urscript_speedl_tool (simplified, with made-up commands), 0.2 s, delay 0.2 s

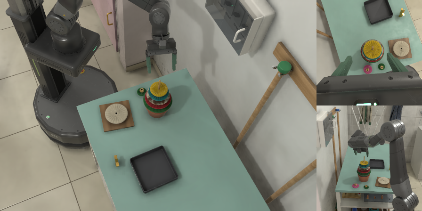R 75 1170 838, 8 89 -44, -98 0 -17, 90. Base. Camera 1454, 5 87 49, 100 -5 0

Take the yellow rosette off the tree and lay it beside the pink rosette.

speedl(in_tool([0.020, 0.005, 0.020, 0.00, 0.00, 0.00]), a=5)
rq_move(45)
set_base([0.000, 0.000, 0.00])
